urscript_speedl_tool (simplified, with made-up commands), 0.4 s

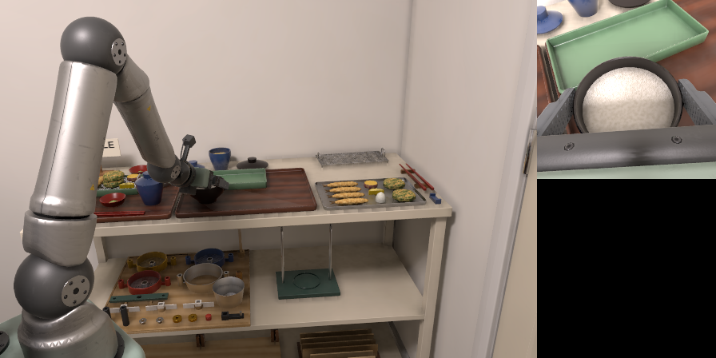R -194 457 1135, 29 53 80, 94 0 -34, 110. Base. Camera 1333, -1 37 93, 100 4 0

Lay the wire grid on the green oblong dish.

speedl(in_tool([0.101, 0.029, -0.010, -0.02, 0.00, 0.08]), a=5)
rq_move(0)
set_base([0.000, 0.000, 0.000])
